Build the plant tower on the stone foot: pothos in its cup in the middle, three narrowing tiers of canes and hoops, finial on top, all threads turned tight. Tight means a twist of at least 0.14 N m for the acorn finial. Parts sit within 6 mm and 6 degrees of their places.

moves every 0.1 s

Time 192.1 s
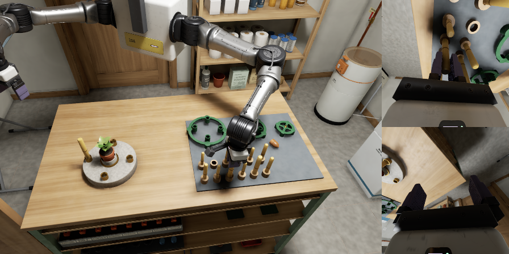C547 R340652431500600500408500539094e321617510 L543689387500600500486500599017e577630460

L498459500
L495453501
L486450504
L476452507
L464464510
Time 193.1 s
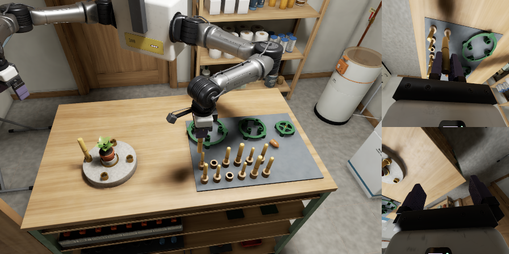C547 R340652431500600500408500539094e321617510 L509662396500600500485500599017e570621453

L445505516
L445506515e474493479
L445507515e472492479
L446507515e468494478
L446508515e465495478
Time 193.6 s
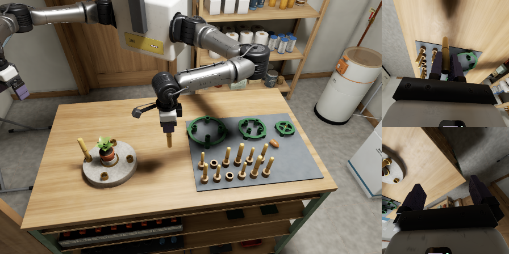C547 R340652431500600500408500539094e321617510 L481665404500600500485500599017e556618442

L446508515
L446508515
L446508516
L445507515
L445507515e454496485
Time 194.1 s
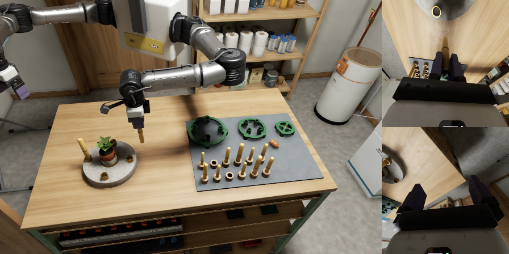C547 R340652431500600500408500539094e321617510 L453669412500600500485500599017e535617431

L446507515
L446508515
L447510515
L451513514
L464515510e464505497
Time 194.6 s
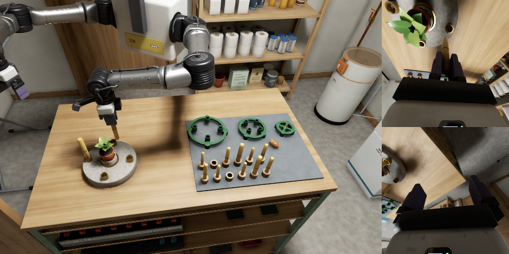C547 R340652431500600500408500539094e321617510 L427674420500600500486500599017e510618426

L478516506
L491510502
L498504501
hold
hold
L500507499
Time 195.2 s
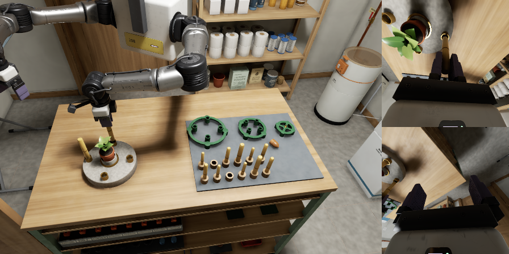C547 R340652431500600500408500539094e321617510 L423678421500600500485500599017e504620426

L500514499
L500517499
L500515500
L500510499
hold
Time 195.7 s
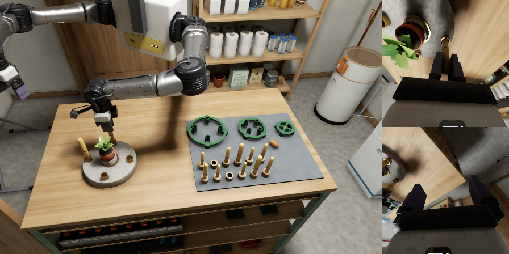C547 R340652431500600500408500539094e321617510 L423685420500600500486500599017e503624425

hold
hold
L500501500499500500514
hold
hold
hold
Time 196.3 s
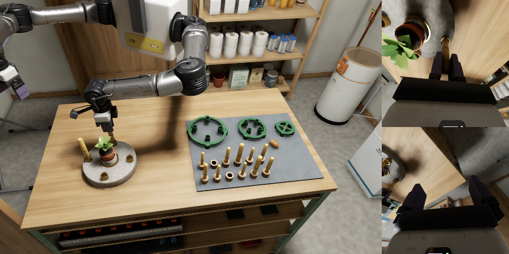C547 R340652431500600500408500539094e321617510 L423685420500600500486500599018e503624425

hold
hold
hold
hold
L501485500
L503472500
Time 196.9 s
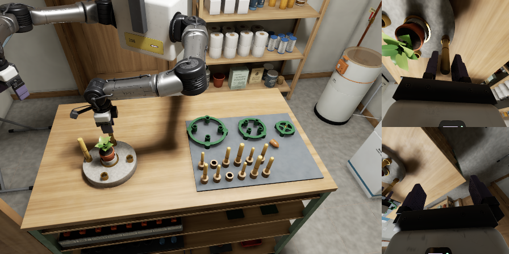C547 R340652431500600500408500539094e321617510 L423683420500600500486500599031e503623426

L512467498
L524474497500500500503e525483503
L540486495
L552497494
L558504493
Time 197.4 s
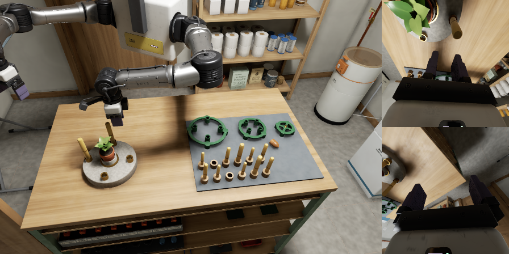C547 R340652431500600500408500539094e321617510 L438673418500600499485501599034e519617427

L559504493
L559504493e553503516
L559504493e554503520
L559504493e550506522
L559504493e549508525
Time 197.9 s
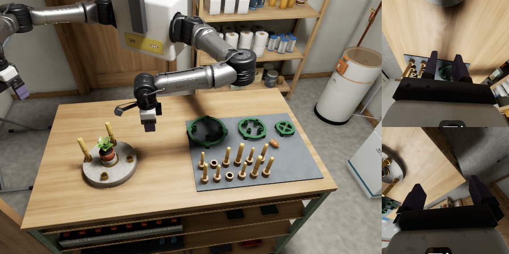C547 R340652431500600500408500539094e321617510 L468675415500600499486501599034e547620436

L559504493501500500500e547507528
L558504493e542506529
L559504492
L558504493
L559505493
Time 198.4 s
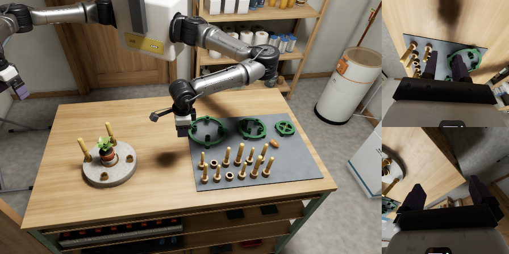C547 R340652431500600500408500539094e321617510 L499677411499600500486500599034e570624452

L559504493
L559504493
L559504492
L558504492
L559503493
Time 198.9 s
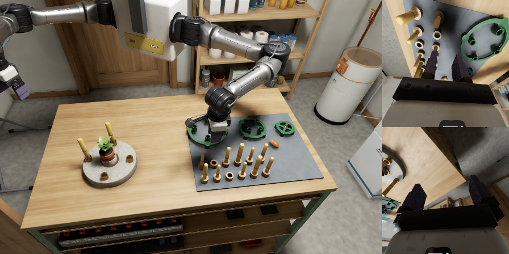C547 R340652431500600500408500539094e321617510 L529679407499600500486500599034e583630468

L558503493
L554505494
L540508495
L525509497
L510507498
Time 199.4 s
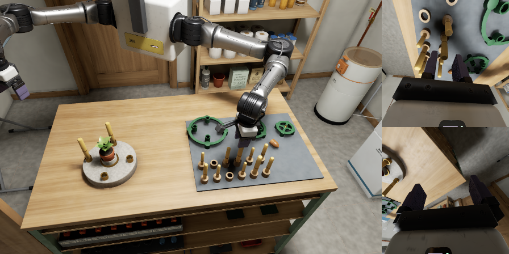C547 R340652431500600500408500539094e321617510 L552682404499600500486500599034e589632478

hold
hold
hold
hold
L500510500
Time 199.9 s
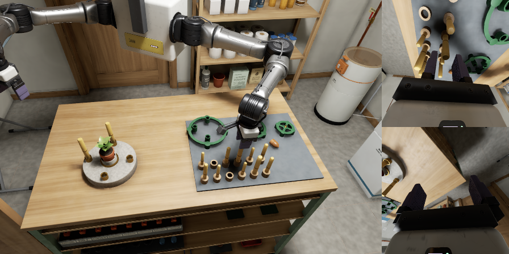C547 R340652431500600500408500539094e321617510 L553683404500600500486500599034e589632478

L500520501
L500525502
L500521502
L500513500
hold
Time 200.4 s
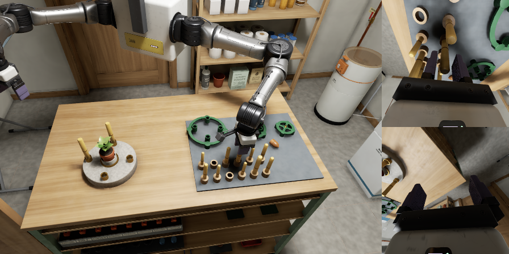C547 R340652431500600500408500539094e321617510 L553693405500600500486500599034e588632477

hold
L500499500500501500466
hold
hold
hold
hold
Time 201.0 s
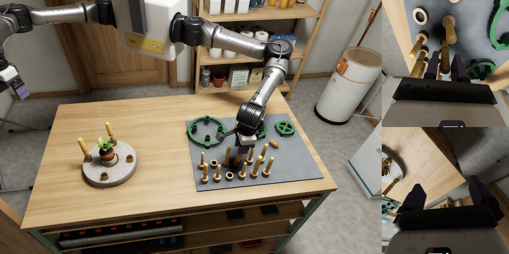C547 R340652431500600500408500539094e321617510 L553693405500600500486500599024e588632477

hold
hold
hold
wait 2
L500486500
L499471500
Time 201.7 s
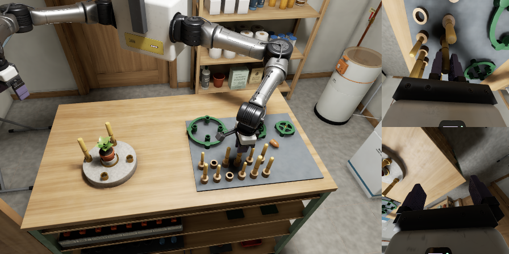C547 R340652431500600500408500539094e321617510 L553691405500600500486500599017e588632477

L499457500
L497452499
L491447498
L484448497
L479456495
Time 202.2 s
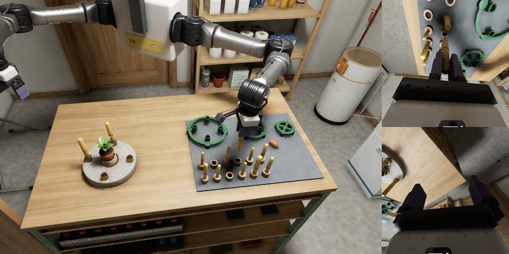C547 R340652431500600500408500539094e321617510 L550666404500600500486500599017e588630476

L473468494e488490481
L461483492e485487476
L450495490e480485472
L444505489
L443507490
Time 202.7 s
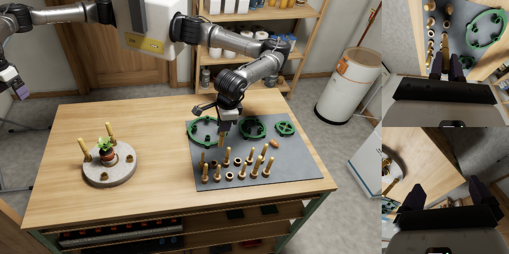C547 R340652431500600500408500539094e321617510 L529658400500600500486500599017e579624463

L443509490
L443510489500500500500
L443510489
L443510489
L443509489e460494470
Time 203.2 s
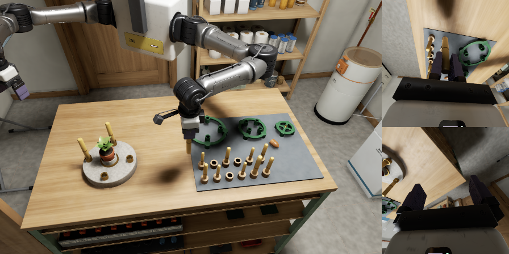C547 R340652431500600500408500539094e321617510 L499663394500600501486500599017e562621446

L444509489e458494472
L444509489e456495474
L444510489
L443510489
L443509489
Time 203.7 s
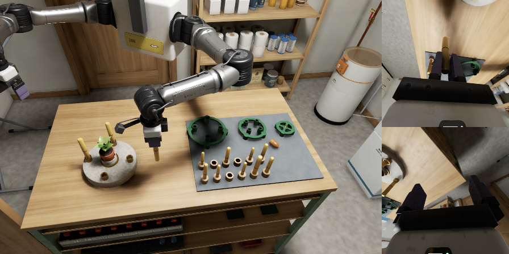C547 R340652431500600500408500539094e321617510 L470668389500600501486499599017e539619433

L443510489
L443509489e445503486
L443509489e444502490
L444509489e442503493
L445509489
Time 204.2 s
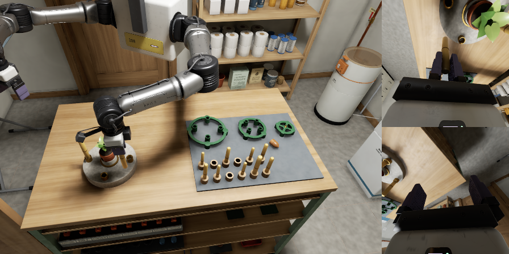C547 R340652431500600500408500539094e321617510 L441673383500600501486499599017e510621426

L448510490
L461511492
L476512495
L491507497
hold
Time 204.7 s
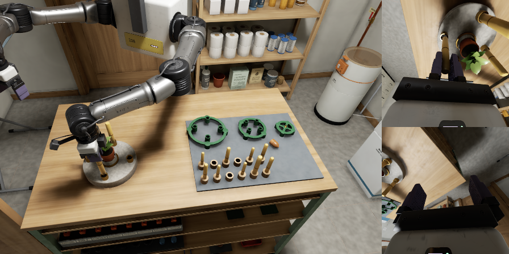C547 R340652431500600500408500539094e321617510 L423678380500600501486499599017e490626426

L501500499
hold
L500501500
L501507499
L501513498
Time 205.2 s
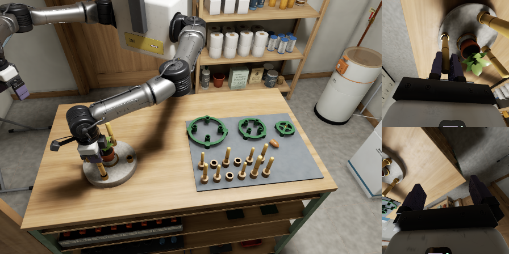C547 R340652431500600500408500539094e321617510 L424680380500600500486500599017e490626426

L501516499
L500514500
L500509500
hold
L500501500
L500501500499499500500
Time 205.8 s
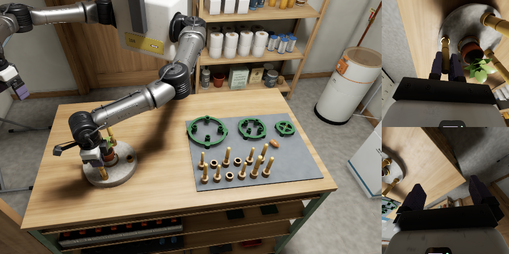C547 R340652431500600500408500539094e321617510 L424685379500600501486499599017e490630426

hold
hold
L500501499500500500514
hold
L500501500
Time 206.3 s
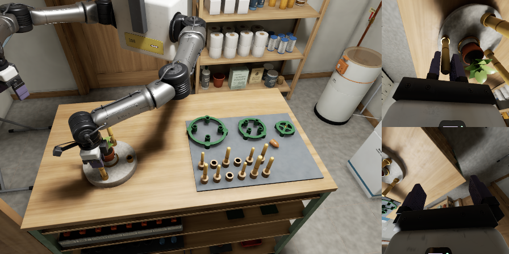C547 R340652431500600500408500539094e321617510 L424685379500600500485500599027e490630426

hold
hold
hold
L500486500
L502473500e503483500
L509468500
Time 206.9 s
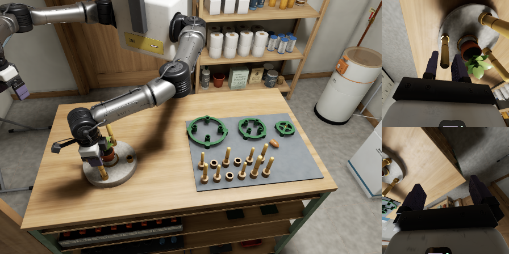C547 R340652431500600500408500539094e321617510 L424680380500600500486500599031e490627426

L518474501
L532485502
L544496503500500500503
L553503504e555497501
L555503505e555498504
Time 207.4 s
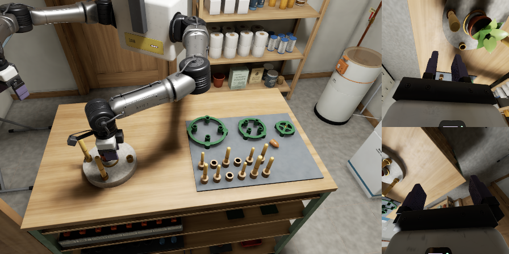C547 R340652431500600500408500539094e321617510 L441673381500600499485501599034e509622426

L557503504e554498507
L556504504
L556504504
L556503505
L556503504
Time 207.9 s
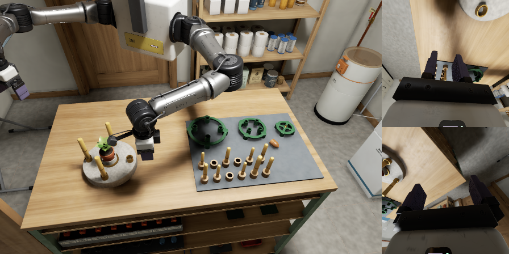C547 R340652431500600500408500539094e321617510 L470675383500600499485501599034e536623431

L557503504e544501519
L557504504e541502520
L556503504e539501522
L556503504
L556503504
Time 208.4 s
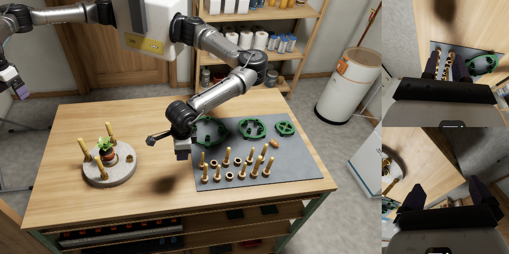C547 R340652431500600500408500539094e321617510 L499676385500600500485500599034e558624442

L556503505
L556503505
L556503504
L556503504
L556504504
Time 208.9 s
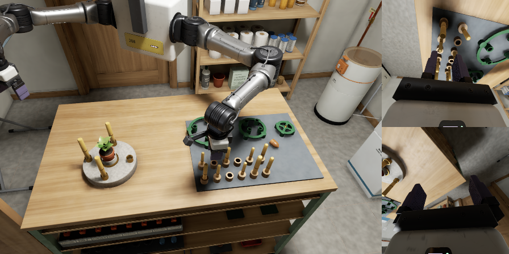C547 R340652431500600500408500539094e321617510 L528678387500600500485500599034e573627455

L556504504
L556503504
L556502504
L554503504
L551504504
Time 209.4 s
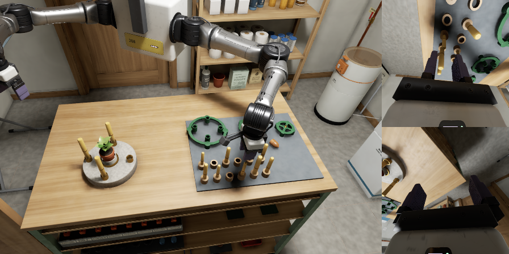C547 R340652431500600500408500539094e321617510 L557679389500600500485500599034e582630467

L537507503
L522509502
L509507500
hold
L500500500
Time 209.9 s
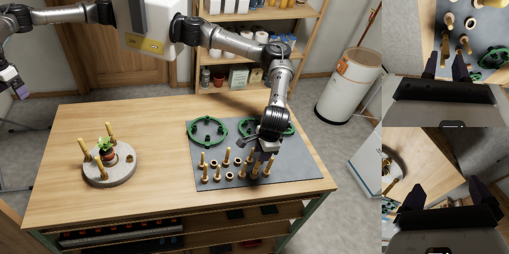C547 R340652431500600500408500539094e321617510 L568682390500600500485500599034e584631470

hold
L500502500
L500511500
L499521501
L499524502
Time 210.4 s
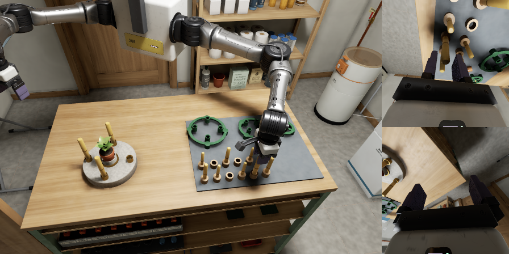C547 R340652431500600500408500539094e321617510 L568688390500600500485500599034e584632470

L499522501e500500498
L500514500e500499498
Le500499499
hold
R500500500 L500499500500501500466
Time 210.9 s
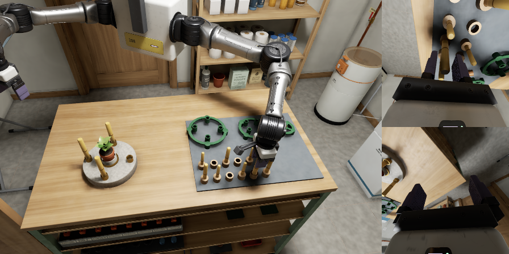C547 R340652431500600500408500539094e321617510 L568693390500600500485500599034e584632469

hold
L500500500500500500500
hold
hold
hold
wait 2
